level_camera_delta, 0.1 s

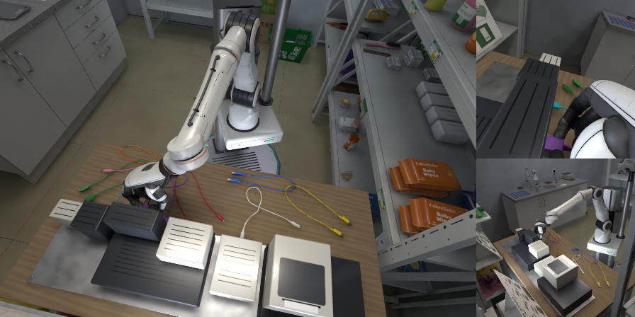R -248 713 285, -7 94 -33, -94 4 33, 3, tips 21 49 153, 25 84 156, 9 64 90, -14 60 80, -31 59 72. Base. Camera 810, 5 82 57, 100 -5 0

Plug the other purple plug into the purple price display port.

R500500494499499495497t507524488i505475486m500500500r500500500l501500500 B500500500
